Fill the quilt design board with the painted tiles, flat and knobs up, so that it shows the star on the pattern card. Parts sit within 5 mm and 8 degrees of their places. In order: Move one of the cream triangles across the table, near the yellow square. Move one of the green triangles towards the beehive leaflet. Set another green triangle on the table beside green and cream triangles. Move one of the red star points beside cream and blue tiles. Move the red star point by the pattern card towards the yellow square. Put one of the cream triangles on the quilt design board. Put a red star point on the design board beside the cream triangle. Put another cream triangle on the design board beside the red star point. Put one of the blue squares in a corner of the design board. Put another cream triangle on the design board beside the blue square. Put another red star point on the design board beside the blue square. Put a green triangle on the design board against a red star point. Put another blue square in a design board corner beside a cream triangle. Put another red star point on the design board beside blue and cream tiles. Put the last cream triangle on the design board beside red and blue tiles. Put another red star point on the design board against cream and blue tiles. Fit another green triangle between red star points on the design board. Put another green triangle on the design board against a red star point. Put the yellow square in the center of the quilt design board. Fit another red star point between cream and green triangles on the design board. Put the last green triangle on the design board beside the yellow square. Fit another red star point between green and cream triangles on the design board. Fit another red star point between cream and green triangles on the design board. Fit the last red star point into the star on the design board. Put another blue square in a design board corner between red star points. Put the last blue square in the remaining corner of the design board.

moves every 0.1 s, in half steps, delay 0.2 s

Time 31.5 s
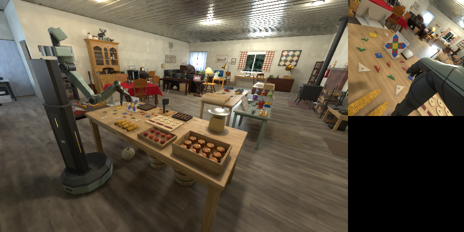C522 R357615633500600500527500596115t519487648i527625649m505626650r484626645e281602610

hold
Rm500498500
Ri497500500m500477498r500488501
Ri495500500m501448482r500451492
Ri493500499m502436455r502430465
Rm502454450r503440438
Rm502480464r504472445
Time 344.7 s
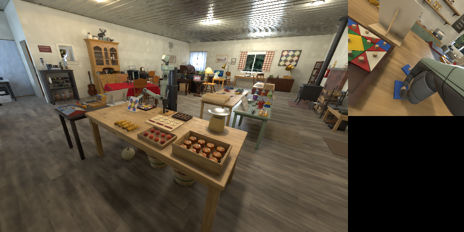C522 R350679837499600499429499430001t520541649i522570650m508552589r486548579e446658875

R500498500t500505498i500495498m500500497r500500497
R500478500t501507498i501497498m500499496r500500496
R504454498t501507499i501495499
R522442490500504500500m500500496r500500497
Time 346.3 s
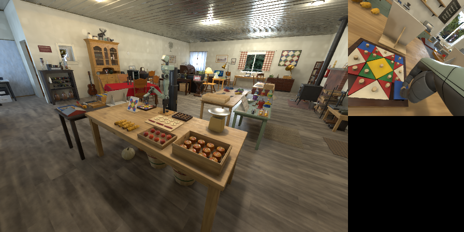C522 R383669824499600500414499449000t520542649i522569650m508553580r486550571e468660880

hold
R499510498500504500500
R498522496500508500500
R499522498500508500500
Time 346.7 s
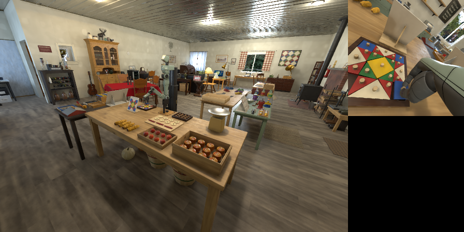C522 R383669823499600500414499449000t520542649i522569650m508553580r486550571e468660880

R500516500
R500510500
R499508498
R500508500
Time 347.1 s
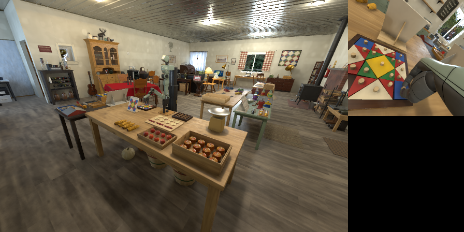C522 R383673823499600500412499453000t520542649i522569650m508553580r486550571e470660881

R500506500
hold
hold
Rt501504499i500496499
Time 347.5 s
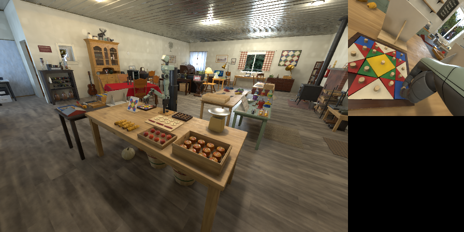C522 R383675823499600500412499453000t520542649i522569650m508553580r486550571e471659882

R500498500t500501500i500499500
Rt500499500i500501500
hold
Rt500499500i500501500
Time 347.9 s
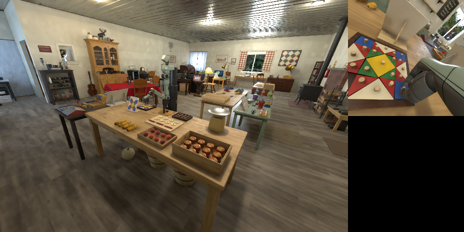C522 R383674823499600500412499453000t519542649i522570651m508553580r486550571e471659882

Rt500499500i500501500
R500498500t500497500i500503500
R498494501t500494500i499506500m500500503r500499503
R494472501t500496500r500499505
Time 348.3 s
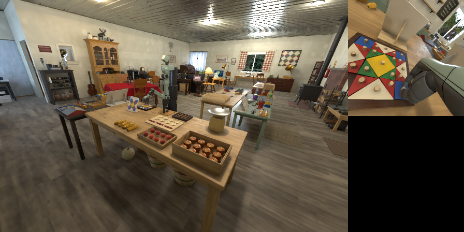C522 R383674823499600500412499453003t519540649i522571651m508553580r486550571e471659882

R482454499500498500500r500499506
R444458496500490500500m500500503r500499505
R408474495500484500500
R391486496500482500500m499500503r500500502
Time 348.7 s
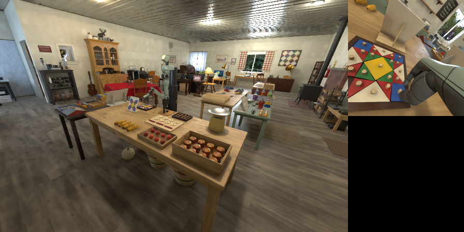C522 R379668823499600499413498452010t519536649i521576651m508553583r486549577e462660877

R387494495500480500500i500500499m499500503
R388496495500480500500r500500501
R391500496501482502500m500500503
R397506495499484503500
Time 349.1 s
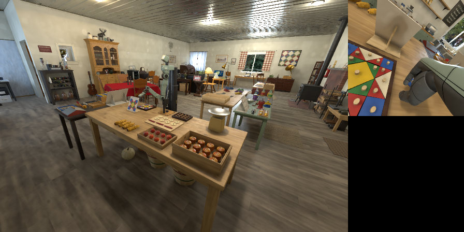C522 R355665822500600500421499439010t519536649i521576650m508552587r486549579e440657869

R411516496499486503500
R446528497499492503500
R482536499
R500526500
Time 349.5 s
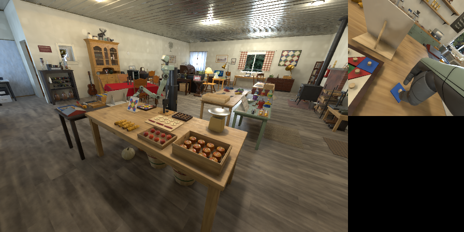C522 R335667821500600500428500430010t519536649i521577650m508552590r486548580e425652866

R502508499501500502500
hold
hold
R499520498
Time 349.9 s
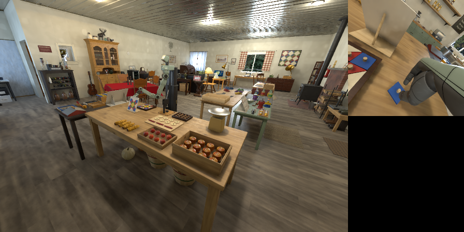C522 R334671821499600500429499430010t519536649i521577650m508552590r486548580e426652867

R498536496
R501538497
R501530497
R500518500
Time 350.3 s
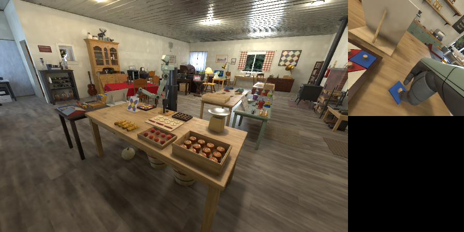C522 R333676820499600500429499430010t519536649i521577650m508552590r486548580e428653867

hold
R500502500
Rt500500499
Rt500503499
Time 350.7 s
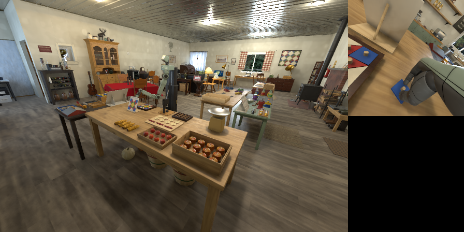C522 R333679820499600500429499430010t519536649i521577650m508552590r486548580e429653867

Rt500506500i500496501
R500500500t500504500i500496500
Rt500504500i500495500
Rt500500499i501493500
hold
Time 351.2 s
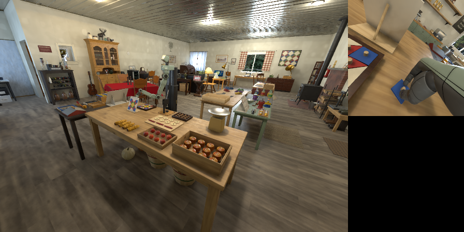C522 R333679820499600500429499430004t520540649i521573650m508552590r486548580e429653867

Ri501494500
Rt500498500i501492499
Rt500501500i500496498
Rt501505499i501495498m500500497r500500497
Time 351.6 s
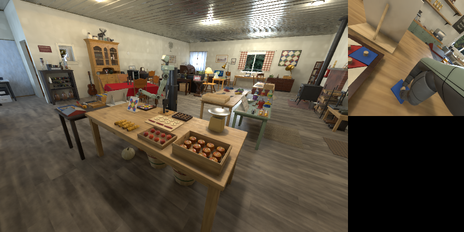C522 R333679820499600500429499430002t520539648i522567651m508552590r486548580e429653867

R500496500m500500496r500500496
R500474500
R504452498500498500500t500505499m500500496r500500497
R529440492500494500500m500500496r500500497
